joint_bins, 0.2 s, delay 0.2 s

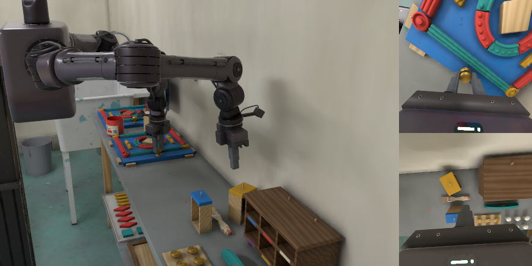R joints 104 56 -112 87 -74 5 119, 548 -355 227, 12 0 -99, 3 -100 0, 0. L joints 84 44 -118 88 -58 -3 -102, 481 256 52, 0 -1 -100, 83 55 0, 27. Torso joints 800. Base. Camera 66 -1332 719, 33 88 -34, 93 -35 0

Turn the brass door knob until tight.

128 128 128 128 128 128 128 0 134 125 118 129 133 131 76 1 128 128 128 128
